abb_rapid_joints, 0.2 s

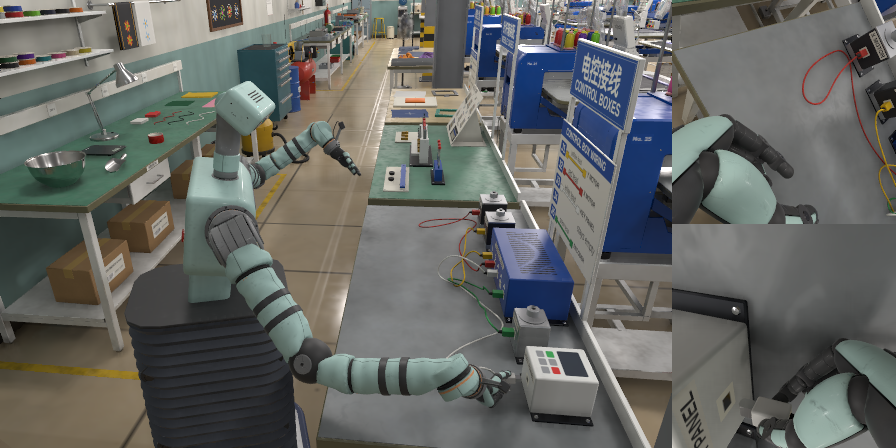R joints 31 44 24 63 97 -85 147, 610 -510 49, 88 48 -2, -2 0 -100, 4, tips 12 28 104, 13 51 105, 6 38 53. L joints 18 66 23 98 -114 100 -116, 498 399 225, 27 -93 -25, -51 -36 78, 16, tips 13 -19 104, 13 -60 105, 5 -37 62. Torso joints 197. Base. Camera 112 -1272 815, 16 89 -42, 98 -19 -3
T_ROB_R: MoveAbsJ [30.9,43.7,24.0,62.7,96.8,-85.0,146.7], vmax, fine, tool0;
T_ROB_R: g_MoveTo 3.7;
T_ROB_R: Set_thumb [11.8,28.4,104.2];
T_ROB_R: Set_index [13.1,51.3,105.0];
T_ROB_R: Set_middle [5.8,38.0,52.9];
T_ROB_L: MoveAbsJ [18.5,66.0,23.4,98.2,-114.1,100.1,-116.0], vmax, fine, tool0;
T_ROB_L: g_MoveTo 16.5;
T_ROB_L: Set_thumb [12.9,-19.1,104.3];
T_ROB_L: Set_index [13.1,-59.8,105.5];
T_ROB_L: Set_middle [5.0,-36.5,62.1];
Set_torso [197.2];
Set_base [0.0,0.0,0.0];

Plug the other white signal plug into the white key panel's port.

T_ROB_R: MoveAbsJ [32.9,44.7,22.6,60.6,96.1,-85.7,148.8], vmax, fine, tool0;
T_ROB_R: g_MoveTo 0.0;
T_ROB_R: Set_thumb [13.2,44.1,98.9];
T_ROB_R: Set_index [16.1,35.5,98.8];
T_ROB_R: Set_middle [5.7,38.2,53.0];
T_ROB_L: Set_thumb [13.2,-19.3,104.7];
T_ROB_L: Set_index [13.1,-59.6,105.4];
T_ROB_L: Set_middle [4.8,-37.0,61.6];
